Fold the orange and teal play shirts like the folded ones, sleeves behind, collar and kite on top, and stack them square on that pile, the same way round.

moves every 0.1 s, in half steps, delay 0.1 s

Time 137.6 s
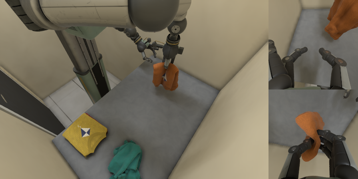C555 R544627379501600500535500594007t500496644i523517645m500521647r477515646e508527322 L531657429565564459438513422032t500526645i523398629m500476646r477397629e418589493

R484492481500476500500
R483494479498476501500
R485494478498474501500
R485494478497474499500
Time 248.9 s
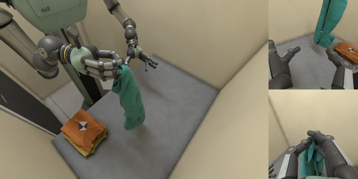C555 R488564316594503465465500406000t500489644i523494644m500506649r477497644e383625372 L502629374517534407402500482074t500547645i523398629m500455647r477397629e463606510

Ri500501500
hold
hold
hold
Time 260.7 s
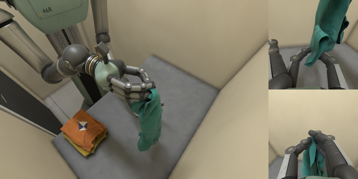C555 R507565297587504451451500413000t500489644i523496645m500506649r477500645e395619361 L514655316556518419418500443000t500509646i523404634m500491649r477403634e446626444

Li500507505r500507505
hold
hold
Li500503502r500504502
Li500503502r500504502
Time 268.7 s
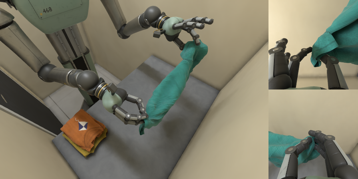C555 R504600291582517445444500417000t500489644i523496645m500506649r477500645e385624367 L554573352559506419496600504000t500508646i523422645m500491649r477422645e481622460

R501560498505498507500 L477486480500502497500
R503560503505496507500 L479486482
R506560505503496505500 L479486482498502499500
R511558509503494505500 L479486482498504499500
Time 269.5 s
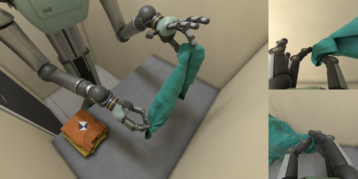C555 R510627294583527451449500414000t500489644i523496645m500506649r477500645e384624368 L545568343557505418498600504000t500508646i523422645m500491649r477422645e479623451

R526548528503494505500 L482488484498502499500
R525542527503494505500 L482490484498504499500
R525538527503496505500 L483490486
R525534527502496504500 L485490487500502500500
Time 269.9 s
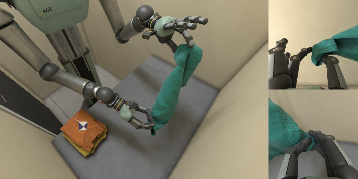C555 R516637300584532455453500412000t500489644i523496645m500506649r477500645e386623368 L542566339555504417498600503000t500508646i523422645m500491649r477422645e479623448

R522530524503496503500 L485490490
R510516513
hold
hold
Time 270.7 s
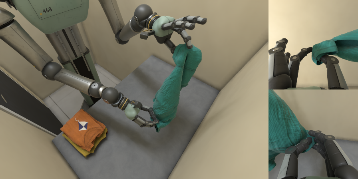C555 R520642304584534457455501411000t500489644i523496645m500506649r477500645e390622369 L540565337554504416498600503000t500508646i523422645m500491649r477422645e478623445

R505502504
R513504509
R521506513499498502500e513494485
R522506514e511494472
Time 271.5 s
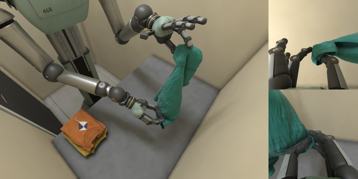C555 R528646308584534459456500410000t500489644i523496645m500506649r477500645e394621365 L540565337554504416498600503000t500508646i523422645m500491649r477422645e479623445

R521506513500498500500e520490489
R518506513e518492489
R509504508500498500500
hold
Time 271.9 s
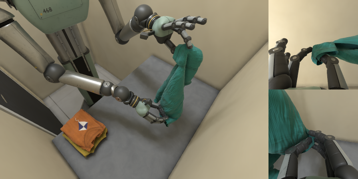C555 R533647310585534460457500410000t500489644i523496645m500506649r477500645e397619362 L540565337554504416498600503000t500508646i523422645m500491649r477422645e478623445

hold
hold
hold
R489498501t500503499i500503501m500493496r500502501
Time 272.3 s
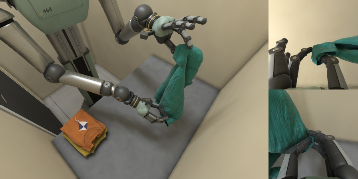C555 R533647311585534460458500409000t500489644i523496645m500506649r477500645e397619361 L540565337554504416498600503000t500508646i523422645m500491649r477422645e478623445

R477496502t500490501i500518504m500508499r500517503
R472496502t500473502i500535504m500529500r500533504
R469498502498500499500t500466501i500545501m500533499r500542501
R469498502t500471500m500526499
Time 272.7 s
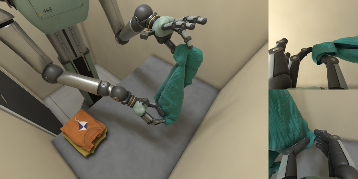C555 R529647311585534460458500409027t500476646i523518649m500520649r477520648e394620362 L540565337554504416498600503000t500508646i523422645m500491649r477422645e479623445

R466498502500500497500m500519498r500519498
R465498504498498496500t500492499m500511498
R462500504
R461498506500500497500
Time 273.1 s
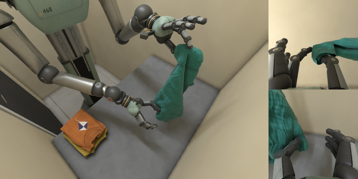C555 R522648311586532460458499409072t500454645i523545647m500544647r477545647e387622363 L540565337554504416498600503000t500508646i523422645m500491649r477422645e479623445

R462498507500500497500
R462498510498498496500
R464498511498498496500
R466498515498498496500
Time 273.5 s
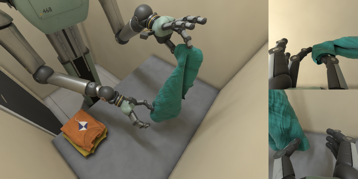C555 R514647313587530461459500409074t500453645i523545647m500545646r477545647e379625365 L540565337554504416498600503000t500508646i523422645m500491649r477422645e479623445

R467498517498498496500e465504501
R466500518498496496500
R467498519498496496500
R470498519498496496500
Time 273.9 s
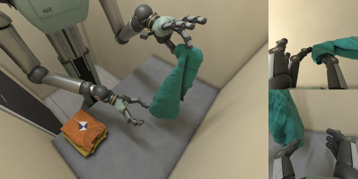C555 R507647317589527462461500408074t500453645i523545647m500545646r477545647e370626366 L540565337554504416498600503000t500508646i523422645m500491649r477422645e479623445

R469500521498496496500
R472498521498498496500
R472498521498498496500
R474500517498496496500
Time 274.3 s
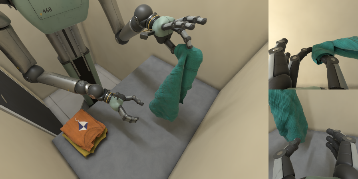C555 R501647321590524464463500407074t500453645i523545647m500545646r477545647e363626368 L540565337554504416498600503000t500508646i523422645m500491649r477422645e479623445

R476500519498496496500
R479498519498498496500
R481498516500498497500
R489498509
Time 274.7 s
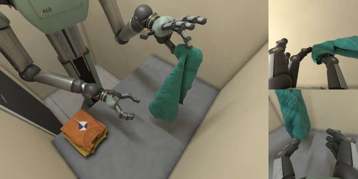C555 R497647325591521466465500406074t500453645i523545647m500545646r477545647e357626370 L540565337554504416498600503000t500508646i523422645m500491649r477422645e479623445

hold
R499498502
hold
hold
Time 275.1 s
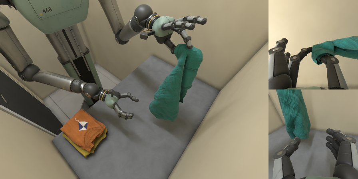C555 R496647325592521466465500406074t500453645i523545647m500545646r477545647e356626370 L540565337554504416498600503000t500508646i523422645m500491649r477422645e479623445

R497498500498500499500
hold
hold
hold
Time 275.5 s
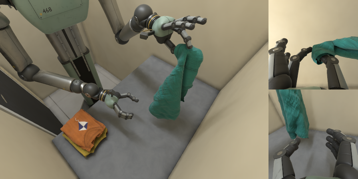C555 R496647325592521466465500406074t500453645i523545647m500545646r477545647e356626370 L540565337554504416498600503000t500508646i523422645m500491649r477422645e479623445

hold
hold
R499498502
hold
hold
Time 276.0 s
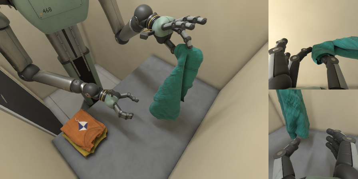C555 R496647325592521466465500406074t500453645i523545647m500545646r477545647e356626370 L540565337554504416498600503000t500508646i523422645m500491649r477422645e479623445

hold
hold
hold
hold
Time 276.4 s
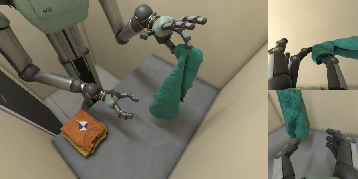C555 R496647325592521466465500406074t500453645i523545647m500545646r477545647e356626370 L540565337554504416498600503000t500508646i523422645m500491649r477422645e479623445

hold
hold
hold
hold
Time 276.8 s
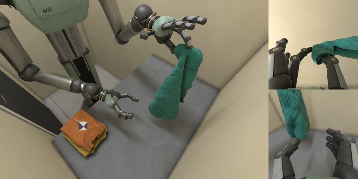C555 R496647325592521466465500406074t500453645i523545647m500545646r477545647e356626370 L540565337554504416498600503000t500508646i523422645m500491649r477422645e479623445

hold
hold
hold
hold
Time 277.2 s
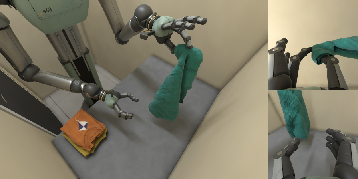C555 R496647325592521466465500406074t500453645i523545647m500545646r477545647e356626370 L540565337554504416498600503000t500508646i523422645m500491649r477422645e479623445

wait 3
Rt500498500i500503500m500501500r500502500
Rt500492502i500515500m500507502r500514500
Rt500484503i500531497m500518502r500530498
Rt500477501i500543490m500524501r500543491
Rt500479499i500538486m500521499r500538487
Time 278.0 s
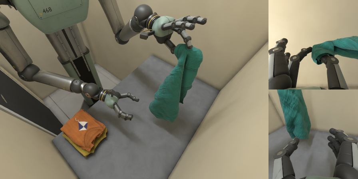C555 R496647325592521466465500406089t500447647i523559647m500553648r477559647e356626370 L540565337554504416498600503000t500508646i523422645m500491649r477422645e479623445

Rt500485498i500526487m500512498r500525487
Rt500491498i500514490r500515488
Rt500496498i500508493r500509493
Rt500498499
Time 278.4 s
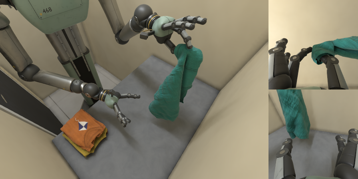C555 R496647325592521466465500406126t500426646i523598633m500573647r477597634e356626370 L540565337554504416498600503000t500508646i523422645m500491649r477422645e479623445

hold
R497498503497500500500t500502500m500497500 L497496500
R499498504492502501500t500506500i500501500m500494500 L494494498
R499496507483502501500t500509500m500491500 L493490496498502499500
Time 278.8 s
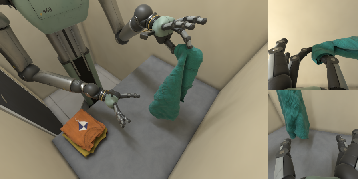C555 R496647325592521466465499406126t500425645i523602629m500573647r477603629e356626371 L540565337554504416498600503000t500508646i523422645m500491649r477422645e479623445

R499496507479504500500t500511500m500490500 L493488496
R499496507477504502500t500510499m500490499 L493488496
R499496510476504500500t500508499m500489499 L490488494
R498496509473504501500t500506500m500489500 L490488494497500500500
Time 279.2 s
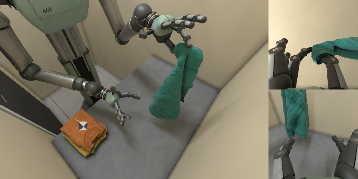C555 R496647326591516461463485408107t500436645i523603629m500561647r477603629e356626372 L539563335554503416499600503000t500508646i523422645m500491649r477422645e479623443

R499496510473504501500t500506500m500489500 L490486494
R501494508473506501500t500507500m500489500 L488486492498502499500
R501494511472506502500t500508500m500489500 L488486492
R499496510470504501500t500508500m500489500e510500498 L491486492
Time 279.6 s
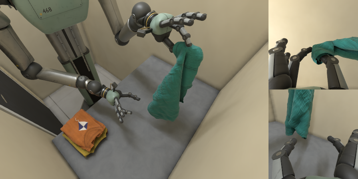C555 R496646328589509455460467414087t500443645i523603629m500548647r477603629e358627375 L537561334553502415499600502000t500508646i523422645m500491649r477422645e479622441

R499494510470504501500t500509500m500488500e510500495 L491484492498500499500
R498494509469506502500t500509500m500490500 L488486492498502499500
R501494511467506501500t500509500m500495500 L487486491498502499500
R501496511467504501500t500509500m500496500 L488484492
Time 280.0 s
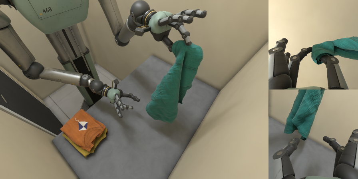C555 R496645330587499451458448426065t500452645i523603629m500535647r477603629e360627375 L535558332553501415499600501000t500508646i523422645m500491649r477422645e479622438

R501496511467504501500t500509500 L488484492498500499500
R499496510467506501500t500509500 L488484492498502499500
R499494510467506501500t500501500m500497500 L488484490
R499494510467506501500t500505499i500498502m500490498r500498502 L489484491
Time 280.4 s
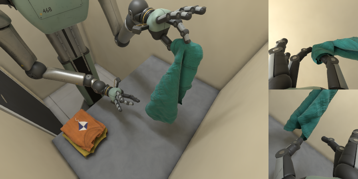C555 R497644332585488449456431443052t500461645i523603629m500531647r477603629e363627375 L533555329552500414500600500000t500508646i523422645m500491649r477422645e479621435

R499496510467506501500t500502500i500499500m500501500r500500499 L488484492498500499500
R501496508467506501500m500500499 L488486492497502497500
R501494508469504502500t500503500i500501499m500505501r500501499 L488486492
R499494510469504502500i500504496r500504497 L488486492
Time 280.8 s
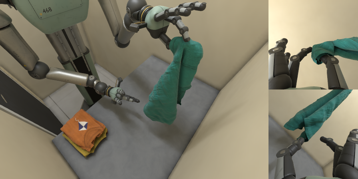C555 R497643334583476450455419463046t500464645i523600632m500528646r477600631e367627375 L531552327551499414501600499000t500508646i523422645m500491649r477422645e479620432

R498496509469506502500i500504496 L487486491
R499496510470504501500i500504496r500502498 L489484491497500500500
R501494508473504501500t500501500 L491486492
R499496507473504501500 L490486494498502499500
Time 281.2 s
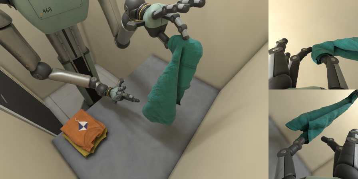C555 R497642336582467454455412484046t500466645i523599632m500531647r477603629e370626373 L530549325551498414501600498000t500508646i523422645m500491649r477422645e479619429

R499496507473504501500 L490488494
R499496507475504502500 L491488495
R499496507477504502500 L490488494
R499496504479504500500 L490488494498502499500
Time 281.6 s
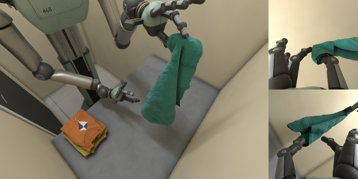C555 R498641337581459459456410504046t500467645i523599632m500531647r477603629e374626372 L528547323550497413501600497000t500508646i523422645m500491649r477422645e480619427

R499494504479504500500 L491490495
R499496504483502501500 L493490499
R499498504 L494494500
hold
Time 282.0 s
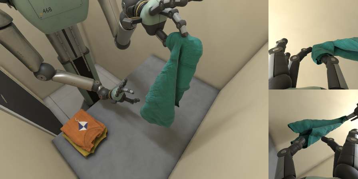C555 R498641338581453463457412518046t500467645i523599632m500531647r477603629e376626371 L527545322549497413502600497000t500508646i523422645m500491649r477422645e480618425

hold
hold
hold
hold
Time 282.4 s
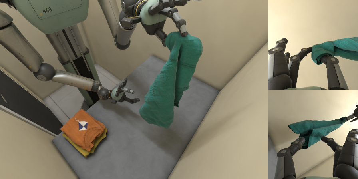C555 R498641339581453464457412519046t500467645i523599632m500531647r477603629e376626371 L527545322549496413502600497000t500508646i523422645m500491649r477422645e480618425

hold
hold
hold
hold
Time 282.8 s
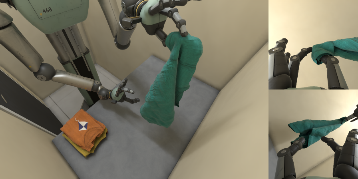C555 R498641339581453464457412519046t500467645i523599632m500531647r477603629e376626371 L527545322549496413502600497000t500508646i523422645m500491649r477422645e480618425

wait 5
R505498494498498499500
R515496486
R520494480498496499500 L499498502
R521494479498494499500
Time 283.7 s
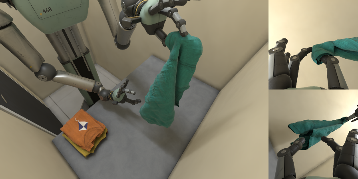C555 R500640337581453465456412519046t500467645i523599632m500531647r477603629e378625370 L527545322549496413502600497000t500508646i523422645m500491649r477422645e480618425

R523492480500494497500
R523490480500494497500
R523486480498494499500
R520484480498494499500
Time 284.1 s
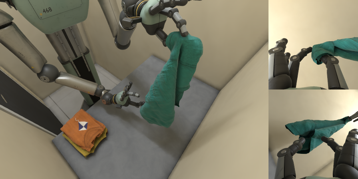C555 R506639332582451469454413517046t500467645i523599632m500531647r477603629e384624367 L527545322549496413502600497000t500508646i523422645m500491649r477422645e480618425

R518484482498492499500
R519482484500492497500
R519478484
R515478489500498500500
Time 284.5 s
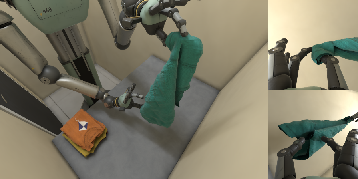C555 R510635328582449474452414515046t500467645i523599632m500531647r477603629e388622362 L527545322549496413502600497000t500508646i523422645m500491649r477422645e480618425

R508474494
R501472498
R497472500
R496476502
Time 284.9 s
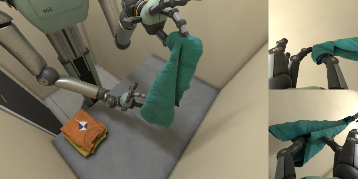C555 R512630326582450474452414515046t500467645i523599632m500531647r477603629e387622360 L527545322549496413502600497000t500508646i523422645m500491649r477422645e480618425

R497486503
R499494502
hold
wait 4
Rt500504500i500503497m500496500
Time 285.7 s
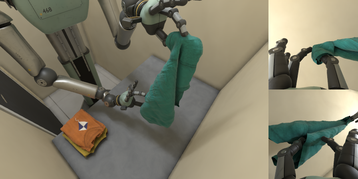C555 R512628326582450474452414515046t500467645i523599632m500531647r477603629e385622358 L527545322549496413502600497000t500508646i523422645m500491649r477422645e480618425

R499496502t500505500m500495500
Rt500505500m500495500
R499496502t500505500m500495500
R499496502t500506500m500495500
R500496500m500495500
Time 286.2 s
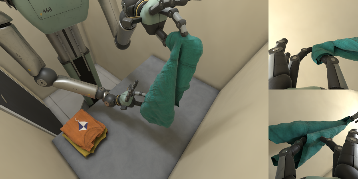C555 R512628326582450474452414515036t500472645i523599633m500526647r477603629e385622358 L527545322549496413502600497000t500508646i523422645m500491649r477422645e480618425

Rt500505500m500495500e509496492
R499496502t500506500m500495500
Rm500495500
R499496502t500505500m500495500
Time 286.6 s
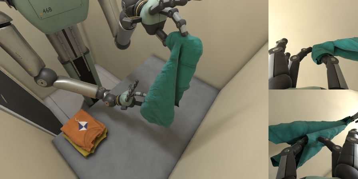C555 R513627326583450474452414515024t500477645i523599633m500520647r477603629e386621357 L527545322549496413502600497000t500508646i523422645m500491649r477422645e480618425

Rt500505500m500495500
Rt500505500m500495500
Rt500505500m500495500
Rt500505500m500495500
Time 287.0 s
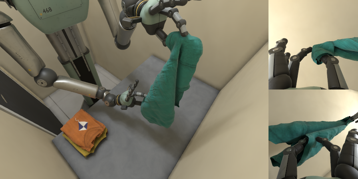C555 R513627327582450474452414515013t500483645i523599633m500514647r477603629e386621357 L527545322549496413502600497000t500508646i523422645m500491649r477422645e480618425

Rt500505500m500495500
Rt500505500m500495500
Rt500505500m500494500
Rt500505500m500494500
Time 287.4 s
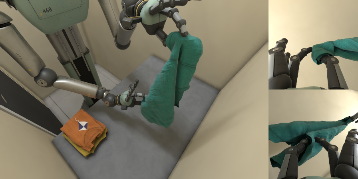C555 R513627326582450474452414515003t500488645i523599633m500509647r477603629e386621357 L527545322549496413502600497000t500508646i523422645m500491649r477422645e480618425

Rt500506500m500494500
Rt500507499m500493499
Rt500505498m500492497
Rt500512495i500502498m500482492r500496503
Rt500517492i500498501m500474486r500494505
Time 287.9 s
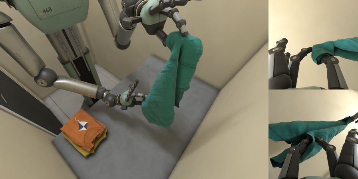C555 R513627327582450474452414515000t500490647i523599633m500508649r477603629e386621357 L527545322549496413502600497000t500508646i523422645m500491649r477422645e480618425

Rt500519490i500495504m500471484r500494505
Ri500495504m500472484r500494505
Ri500496503r500494505 L497498503
R494498500r500493505 L499504510
